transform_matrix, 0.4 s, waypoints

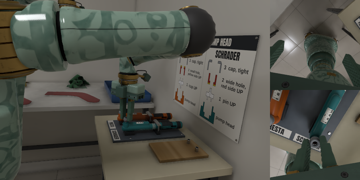R 462 -156 76, 0 0 -100, 9 -100 0, 19. L 439 174 320, 0 0 -100, 0 -100 0, 110. Base. Camera -16 -592 330, 74 63 -24, 65 -75 6
right matrix: 0.996 0.088 0.002 0.462 0.088 -0.996 -0.001 -0.156 0.002 0.001 -1.000 0.076; gripper: 0.019
left matrix: 1.000 0.001 -0.001 0.439 0.001 -1.000 -0.001 0.174 -0.001 0.001 -1.000 0.320; gripper: 0.110
base: 0.000 0.000 0.000

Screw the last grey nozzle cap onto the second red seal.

right matrix: 0.996 0.088 0.002 0.462 0.088 -0.996 -0.001 -0.156 0.002 0.001 -1.000 0.071; gripper: 0.011
left matrix: 1.000 0.001 0.000 0.439 0.001 -1.000 -0.001 0.174 0.000 0.001 -1.000 0.320
